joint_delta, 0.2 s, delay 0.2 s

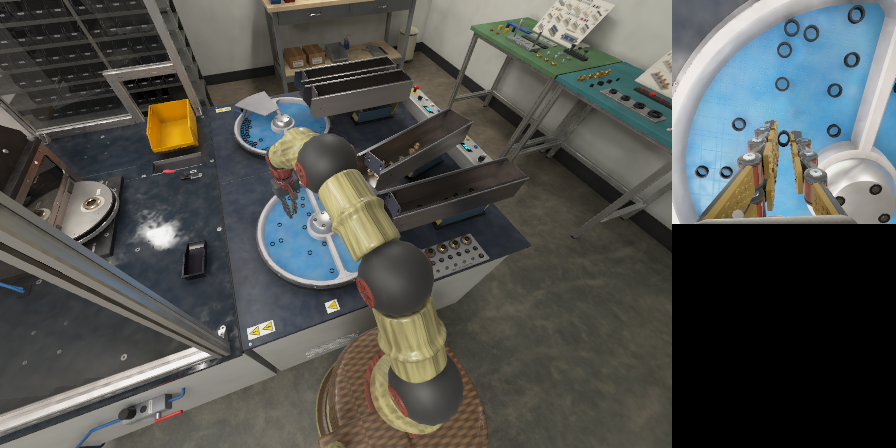R joints -9 40 26 64 0 50 -2, 732 116 62, -1 -1 -100, 21 -98 1, 13. Torso joints 263. Base. Camera 50 169 902, 55 -20 -82, -33 -94 0

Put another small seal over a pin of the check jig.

R500491500505500504500499 B500500500
